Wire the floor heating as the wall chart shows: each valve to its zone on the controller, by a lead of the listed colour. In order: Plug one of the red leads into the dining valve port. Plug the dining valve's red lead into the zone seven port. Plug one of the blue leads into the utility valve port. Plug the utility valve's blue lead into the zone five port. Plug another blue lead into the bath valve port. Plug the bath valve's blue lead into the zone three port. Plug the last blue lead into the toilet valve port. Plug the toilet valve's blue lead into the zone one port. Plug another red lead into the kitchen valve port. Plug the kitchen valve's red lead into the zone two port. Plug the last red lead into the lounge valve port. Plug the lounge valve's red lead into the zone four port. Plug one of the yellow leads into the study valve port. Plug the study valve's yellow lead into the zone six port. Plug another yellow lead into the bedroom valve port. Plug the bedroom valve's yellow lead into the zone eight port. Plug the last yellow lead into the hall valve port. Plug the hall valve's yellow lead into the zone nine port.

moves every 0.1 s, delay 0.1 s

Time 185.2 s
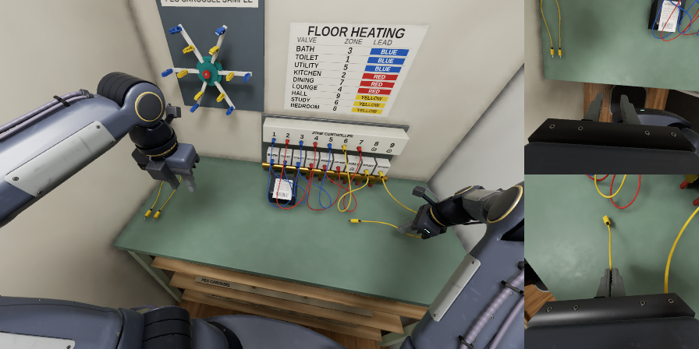C543 R619652343474593524567500574003e590550284 L452586333503599515598500482033e411541258

R512524483503500504500
R511523485503500504500
R509522487504500503500
R508521489503500503500
R508519490503500503500
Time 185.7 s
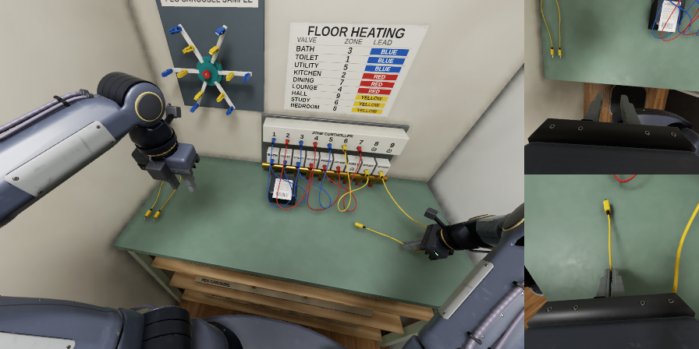C543 R625664335467590529567500574003e600556284 L452586333503599515598500482033e411541258

R507516492503500502521e512513503
R504511494
hold
hold
hold
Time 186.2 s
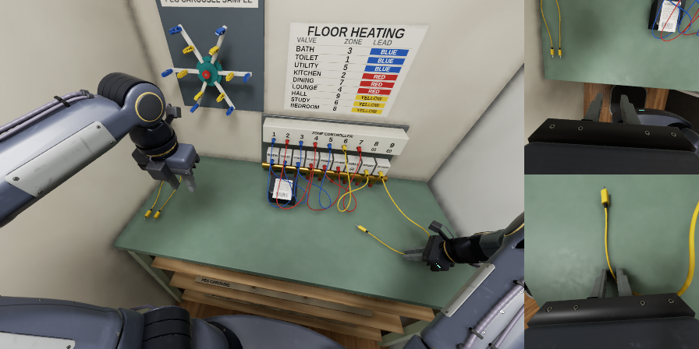C543 R628672332465588532567500574024e605561284 L452586333503599515598500482033e411541258

hold
R500497499500500500506
R500485499
R498473501500500500510
R489468508501500501500
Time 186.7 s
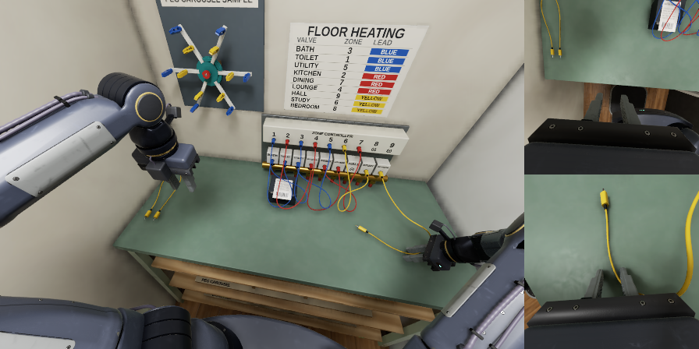C543 R628670332465588532567500574030e604560284 L452586333503599515598500482033e411541258

R480473517502500503500
R471486526503501504500
R465498533504501504500
R462505536504501504500
R463505534504500505500e493506516
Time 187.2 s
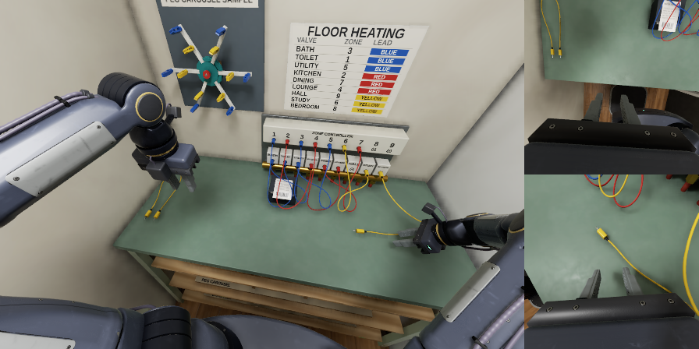C543 R617660342461585536568500573040e599555283 L452586333503599515598500482033e411541258

R467505529504500504500
R474503523504501503500
R484501513
hold
hold
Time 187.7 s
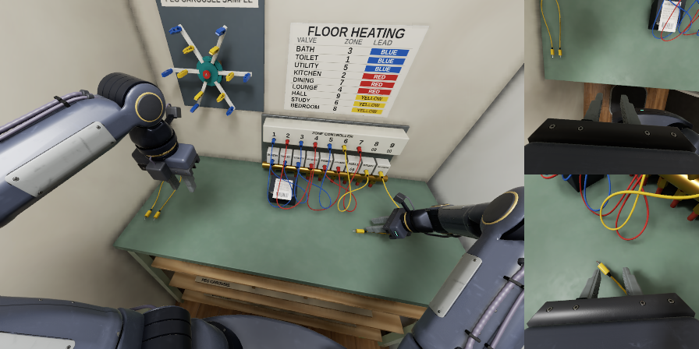C543 R602662356456580541569500573040e597557289 L452586333503599515598500482033e411541258

hold
hold
R497501499500493500492
R494504499500487500500
R493505499500483500500
R493504498500482500500
